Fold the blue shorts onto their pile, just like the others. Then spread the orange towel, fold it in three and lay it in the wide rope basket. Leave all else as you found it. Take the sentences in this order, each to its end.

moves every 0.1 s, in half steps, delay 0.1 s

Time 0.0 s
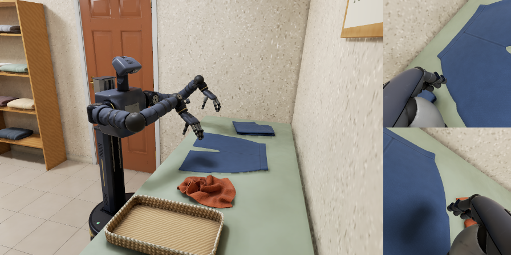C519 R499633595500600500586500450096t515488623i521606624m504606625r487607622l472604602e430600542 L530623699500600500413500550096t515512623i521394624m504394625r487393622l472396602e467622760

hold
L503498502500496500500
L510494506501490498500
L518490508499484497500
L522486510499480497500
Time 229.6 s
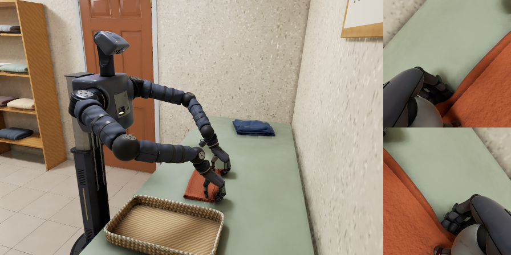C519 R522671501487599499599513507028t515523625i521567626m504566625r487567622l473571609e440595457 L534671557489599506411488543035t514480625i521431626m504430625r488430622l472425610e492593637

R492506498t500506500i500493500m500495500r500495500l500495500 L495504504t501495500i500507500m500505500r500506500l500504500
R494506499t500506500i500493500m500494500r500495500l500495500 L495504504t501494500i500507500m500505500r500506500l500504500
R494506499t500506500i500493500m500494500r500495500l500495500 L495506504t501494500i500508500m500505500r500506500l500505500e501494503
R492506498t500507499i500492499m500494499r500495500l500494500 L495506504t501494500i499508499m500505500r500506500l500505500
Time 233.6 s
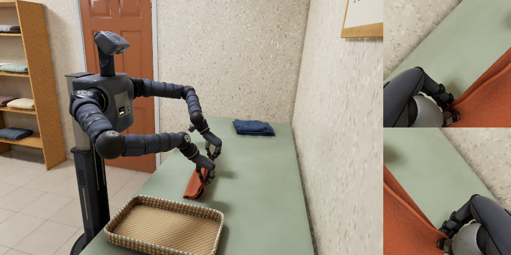C519 R513652502500600500600500507003t515535625i520553626m505552627r487547622l472549610e430588446 L526652560500600500410500544003t519467625i523448626m507451627r487453622l473451609e490585649

R495494501 L494494503
R482480503 L481480505
R474468506 L475468507
R478464506 L480464507
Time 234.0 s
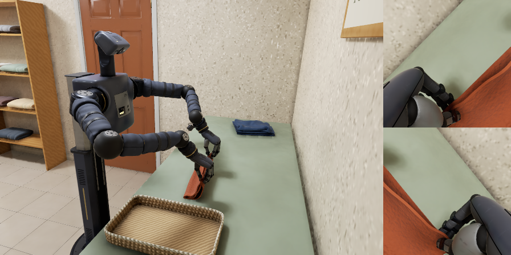C519 R511649503501600500600499507003t515535625i520553626m505552627r487547622l472549610e429587445 L523649561500600500410500544003t519467625i523448626m507451627r487453622l473451609e490584650

R486464504 L486464504
R495466501 L495466501
R496468502499502502500 L497468501
R494468506499504502500 L501468505500504500500e498476511
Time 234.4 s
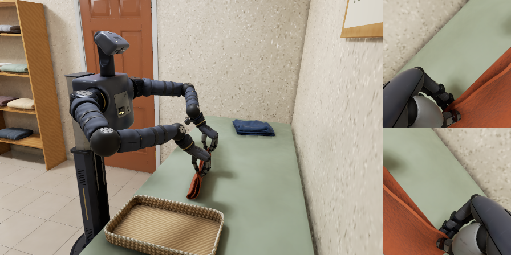C519 R508642503501600500600499507003t515535625i520553626m505552627r487547622l472549610e427584443 L521642561500600500410500544003t519467625i523448626m507451627r487453622l473451609e490581652

R491466511500508500500 L507466508500508500500
R492468514500510500500e510482503 L510468510500510500500
R491472516500510500500 L513470510500512500500
R493474517500512500500 L515472511500512500500
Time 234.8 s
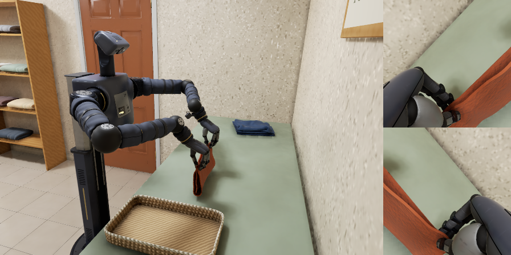C519 R507635506500600500600500501003t515535625i520553626m505552627r487547622l472549610e428581444 L522635563500600500413500549003t519467625i523448626m507451627r487453622l473451609e489576654

R492476518500512500500 L517474510500512500500
R492474518500514500500 L517476510500514500500
R491476520500514500500 L519478511500516500500
R491480523500516500500 L521480512500516500500
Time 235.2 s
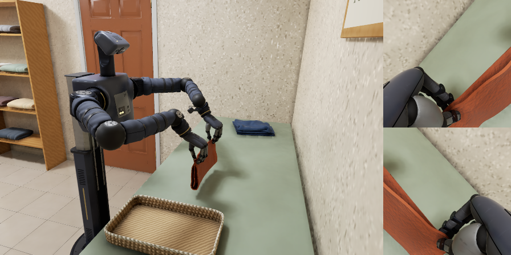C519 R505629510501600500600499491003t514535625i520553626m505552627r487547622l472549610e431579445 L526629565500600500418500557003t520467625i523448626m507451627r487453622l473451609e488573658

R490482525499516502500 L524482511500516500500
R489484526499516502500 L524482511500516500500
R489486526500518500500 L526484511500518500500
R491488527500518500500 L526488511500518500500
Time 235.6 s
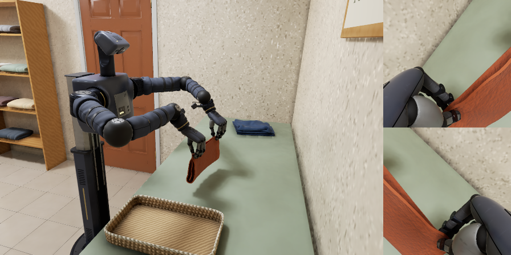C519 R503626515500600500598500480003t514535625i520553626m505552627r487547622l472549610e436578449 L531626567500600500426500567003t520467625i523448626m507451627r487453622l473451609e487572660

R490490529500518500500e531492527 L526492508500518500500
R491494532500518500500e531492527 L526496508500518500500
R490498533500520500500 L526498508500520500500
R491500532500520500500 L526500508500520500500e502498497
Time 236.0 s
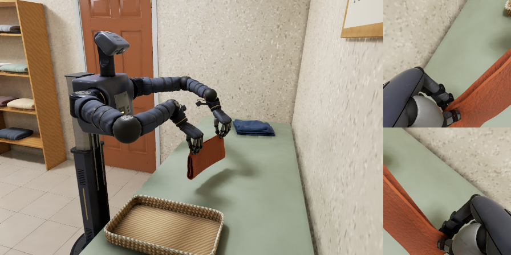C519 R501624521501600500594499466003t514535625i520553626m505552627r487547622l472549610e443577455 L536624569500600500435500576003t520467625i523448626m507451627r487453622l473451609e487571660

R493502533500518500500 L524502507500518500500
R493502533499518502500 L525502505500518500500
R493502533501518503500 L523500504500518500500
R494498534502518501500 L523498504500518500500
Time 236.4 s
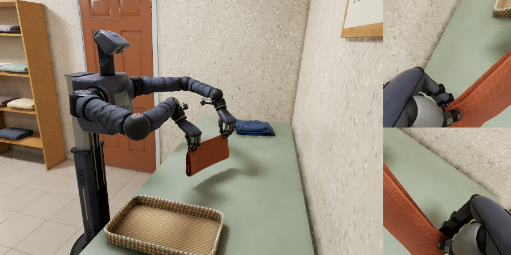C519 R499624528500600499588500453003t513535625i520553626m505552627r487547622l472549610e449578463 L542624570500600500447500585002t520467625i523448626m507451626r487453622l473451609e487572659

R495500532500518500500e527486537 L522500506500518500500
R496500530500518500500e529468542 L520500505500518500500
R496498530500516500500e524470539 L519500504500516500500e508502486
R497498529500514500500e522474538 L517498503498516499500
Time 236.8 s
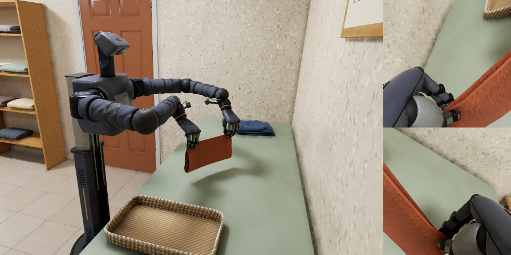C519 R498624535500600500582500442003t513535625i520553626m505552627r487547622l472549610e455575471 L546625571500600500458500591002t521467625i523448626m507451626r487453622l473451609e488574656

R498498527500514500500e520480537 L517496503498516499500
R499500525500514500500e518488533 L514500504500514500500
R500500523500512500500e515488534 L515498502500512500500e501500491
R500502521500512500500e513486530 L512502503500512500500e506508485
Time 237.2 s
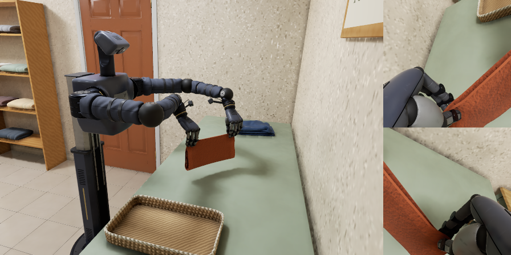C519 R498624541500600500575500434003t512535625i520553626m505552627r487547622l472549610e459571479 L549624572500600499468501595002t521467625i523448626m507451626r487453622l473451609e490574653

R501500519500510500500e513486526 L511502502500510500500e509510484
R502498517500510500500e508484526 L511500502500508500500e507510483
R499498513500508500500e507484520 L509496501500508500500e504502489
R499500506 L504498500t498465484
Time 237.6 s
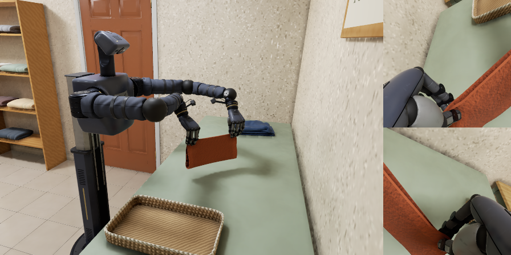C519 R499624545500600500570500428003t512535625i520553626m505552627r487547622l472549610e462568485 L552624572500600499475501597002t521467625i523448626m507452626r487453622l473451609e491576651

hold
hold
hold
hold
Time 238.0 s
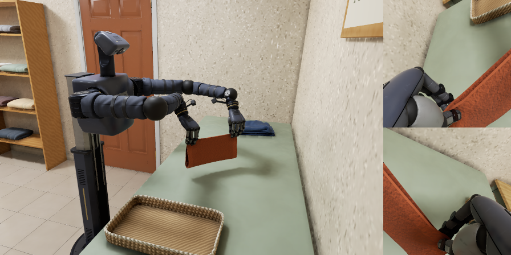C519 R499624546500600500569499428003t512535625i520553626m505552627r487547622l472549610e462567487 L552624572500600500476500597002t521466625i523448626m507452626r487453622l473451609e491576650

hold
hold
hold
hold
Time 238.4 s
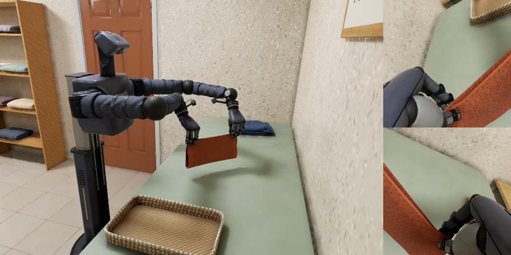C519 R499624546500600500569499428003t512535625i520553626m505552627r487547622l472549610e462567487 L552624572500600500476500597002t521466625i523448626m507452626r487453622l473451609e491576650

hold
hold
hold
hold
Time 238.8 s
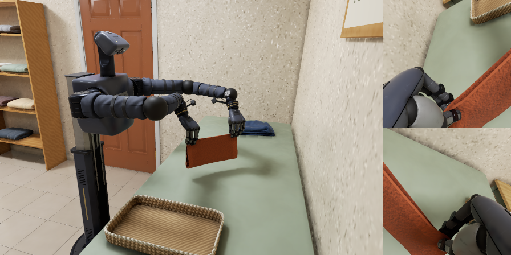C519 R499624546500600500569499428003t512535625i520553626m505552627r487547622l472549610e462567487 L552624572500600500476500597002t521466625i523448626m507452626r487453622l473451609e491576650

hold
hold
hold
hold
hold
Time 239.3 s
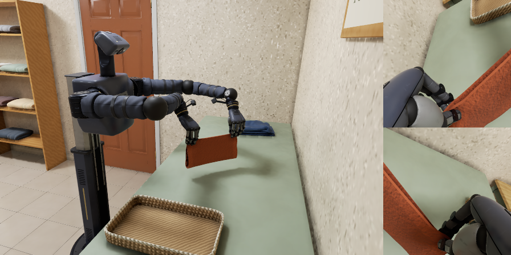C519 R499624546500600500569499428003t512535625i520553626m505552627r487547622l472549610e462567487 L552624572500600500476500597002t521466625i523448626m507452626r487453622l473451609e491576650

hold
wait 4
B500500497
B500500489
B500500477
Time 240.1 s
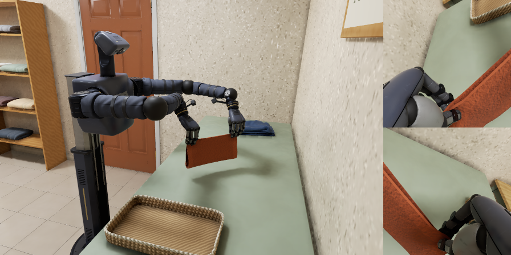C519 R499624546500600500569499428003t512535625i520553626m505552627r487547622l472549610e462567486 L552624572500600500477500597002t521466625i523448626m507452626r487453622l473451609e491576650

B500500465
R499500495 L499500495 B500500454
R499500495 B500500445
B500500437
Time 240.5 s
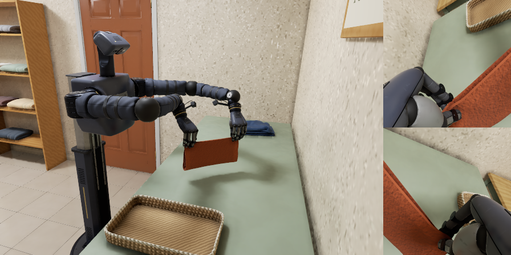C519 R496624535500600500562499421003t512535625i520552626m505553627r487547622l472549610e454567479 L552624556500600499486501599002t521466625i523447626m507452626r487453622l473451609e498576639

L499498497 B500500430
R497500498 B500500425
B500500422
B500500421
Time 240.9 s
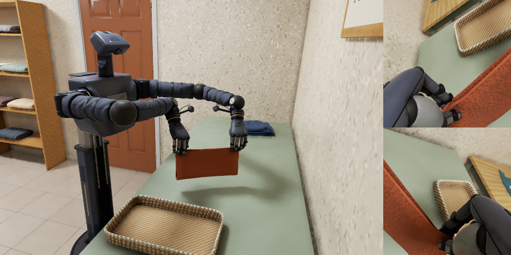C519 R486624512500600500545499411002t511535625i520552626m505553627r487547622l472549610e433567466 L545624522500600499506501600002t522466625i523447626m507452626r487453622l473451609e509576614

B500500421
B500500424
Rm500486493 B500500429
B500500435
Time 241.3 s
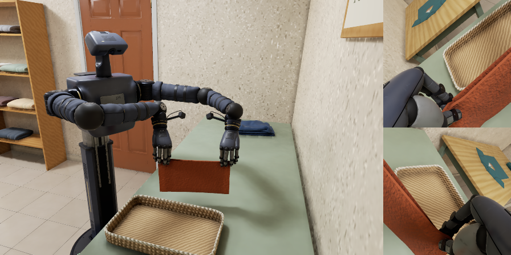C519 R469624490500600500523500403002t511535625i520552626m505553627r487547622l472549610e408567457 L529624485500600500529500596002t522466625i523447626m507452626r487453622l473451609e516576583

Rt508534485i499480491 B500500443
B500500452
R501498503t509535485 B500500463
L502498504 B500500474
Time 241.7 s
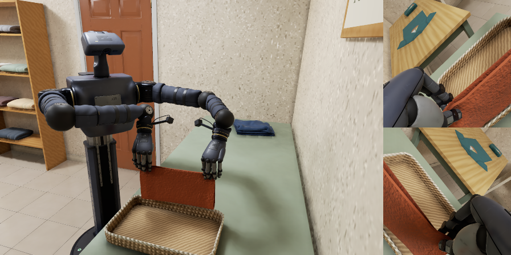C519 R454624476500600500506500400002t511535625i521552626m501552627r487547622l472549610e387567454 L511624461500600500545500589002t522466625i523447626m507452626r487453622l473451609e516576560

B500500487
R503500502t508535484 L504500505
L505500503500500500500
L502500501
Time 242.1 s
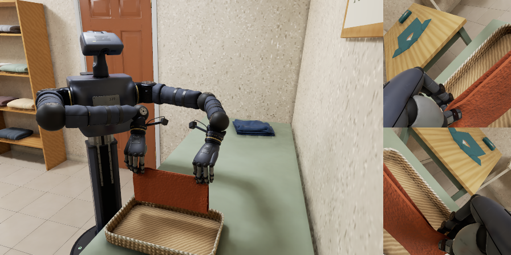C519 R449624472500600500501500400002t511535625i522552626m501552627r487547622l472549610e382567454 L506624455500600500549500587001t523466625i523447626m507452626r487453622l473451609e515576553

hold
hold
hold
hold
